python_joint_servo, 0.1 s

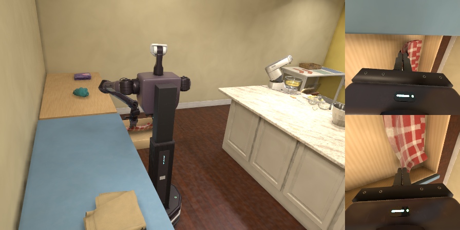R joints 75 31 -127 107 -38 -48 65, 413 -117 770, 44 0 -90, 90 -1 44, 2. L joints 75 24 -126 104 -48 -49 73, 412 106 770, 44 7 -89, 90 -4 44, 2. Torso joints 781. Base. Camera -1529 605 1846, 82 -39 -42, -39 -92 8
right.servo_j([1.317, 0.534, -2.211, 1.860, -0.665, -0.839, 1.139])
right.gripper.move(0.002)
left.servo_j([1.316, 0.417, -2.198, 1.813, -0.836, -0.853, 1.273])
left.gripper.move(0.002)
torso.move(0.781)
base.move(0.000, 0.000, 0.000)

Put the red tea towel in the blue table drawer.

right.servo_j([1.238, 0.547, -2.211, 1.860, -0.595, -0.904, 1.075])
right.gripper.move(0.000)
left.servo_j([1.266, 0.396, -2.226, 1.806, -0.810, -0.904, 1.283])
left.gripper.move(0.000)
